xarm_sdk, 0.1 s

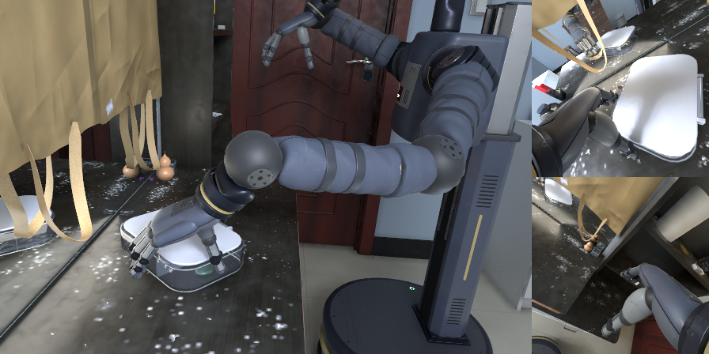R 441 -11 538, 0 0 -100, 100 0 0, 96, tips 15 -12 123, 21 106 124, 4 106 125, -13 107 122, -28 104 102. L 588 594 277, 0 -17 -99, -100 0 0, 96, tips 15 12 123, 21 -106 124, 4 -106 125, -13 -107 122, -28 -104 102. Camera 454 1135 621, 2 -94 -34, -100 -5 6
right.set_servo_cartesian([441.0, -11.5, 537.7, -180.0, 0.0, 90.0])
right.set_gripper_position(850)
right.move_thumb(14.9, -12.0, 123.1)
right.move_index(21.1, 105.6, 124.2)
right.move_middle(3.9, 106.3, 125.3)
right.move_ring(-12.6, 106.7, 121.6)
right.move_little(-28.2, 104.3, 102.2)
left.set_servo_cartesian([587.5, 594.4, 276.6, 179.9, -9.9, -90.0])
left.set_gripper_position(850)
left.move_thumb(15.0, 12.1, 123.0)
left.move_index(20.9, -105.9, 124.1)
left.move_middle(4.0, -106.2, 125.3)
left.move_ring(-12.6, -106.9, 121.5)
left.move_little(-28.2, -104.4, 102.2)

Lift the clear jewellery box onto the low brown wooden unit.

right.set_servo_cartesian([441.2, -11.3, 537.5, -180.0, 0.0, 90.0])
left.set_servo_cartesian([583.8, 577.3, 276.3, 179.8, -10.1, -90.0])
left.move_thumb(15.0, 12.0, 123.1)
left.move_index(21.1, -105.6, 124.2)
